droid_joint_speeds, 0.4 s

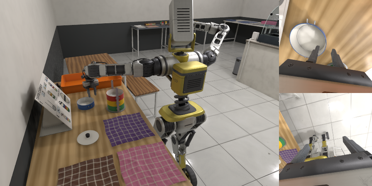R joints 138 51 -109 114 -56 97 -120, 347 -206 372, 0 0 -100, 0 -100 0, 110. L joints 88 75 -106 76 94 -72 19, 420 521 82, 0 0 -100, 31 -95 0, 40. Torso joints 436. Base. Camera -862 620 760, 82 -32 -48, -37 -93 0

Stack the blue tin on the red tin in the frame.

[0.00, 0.00, 0.00, 0.00, 0.00, 0.00, 0.00, 0.00, -0.17, -0.08, -0.02, -0.10, 0.04, 0.18, -0.03, 0.67, 0.000, 0.000, 0.000, 0.000]
